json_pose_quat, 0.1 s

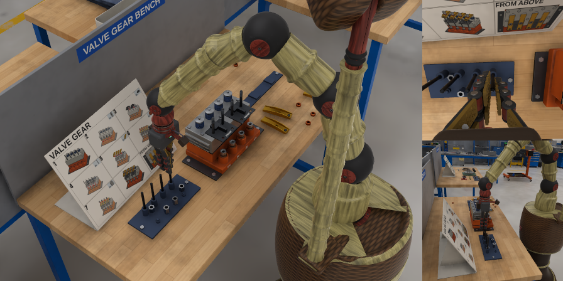R 527 240 119, 1 0 -100, 16 -99 0, 7. Base. Camera -424 941 1451, 50 -47 -72, -70 -71 -2
{"arm": {"position": [0.527, 0.240, 0.119], "rotation": [0.002, -0.997, -0.081, -0.005], "gripper": 0.007}, "base": [0.000, 0.000, 0.000]}

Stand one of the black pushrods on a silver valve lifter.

{"arm": {"position": [0.527, 0.240, 0.120], "gripper": 0.000}}
